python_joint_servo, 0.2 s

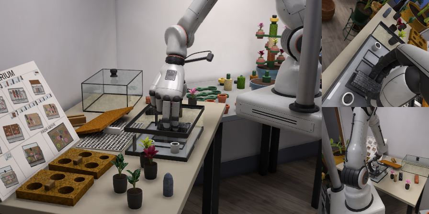R joints -46 18 127 39 41 -129, 292 371 55, 13 -11 -99, -53 83 -16, 32, tips 21 40 176, 33 93 178, 9 93 178, -14 61 80, -31 59 73. Torso joints 514. Base. Camera -673 1294 526, 71 -64 -30, -67 -75 0
arm.servo_j([-0.805, 0.309, 2.222, 0.674, 0.723, -2.260])
arm.gripper.move(0.032)
arm.move_thumb(0.021, 0.040, 0.176)
arm.move_index(0.033, 0.093, 0.178)
arm.move_middle(0.009, 0.093, 0.178)
arm.move_ring(-0.014, 0.061, 0.080)
arm.move_little(-0.031, 0.059, 0.073)
torso.move(0.514)
base.move(0.000, 0.000, 0.000)

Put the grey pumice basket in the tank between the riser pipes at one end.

arm.servo_j([-0.799, 0.317, 2.219, 0.679, 0.722, -2.272])
arm.gripper.move(0.017)
arm.move_thumb(0.022, 0.051, 0.173)
arm.move_index(0.033, 0.087, 0.177)
arm.move_middle(0.009, 0.087, 0.176)
arm.move_ring(-0.015, 0.061, 0.080)
